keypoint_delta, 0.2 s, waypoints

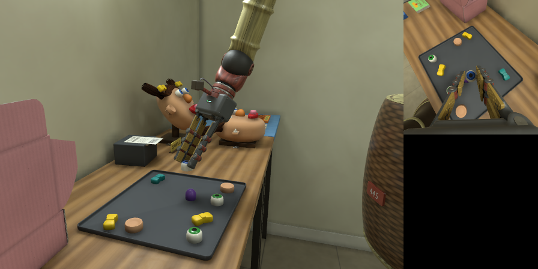R -31 252 709, -46 82 -34, -60 -1 80, 30. Camera 360, 0 26 97, 100 0 0

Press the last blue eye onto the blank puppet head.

R520486556490501513506502499
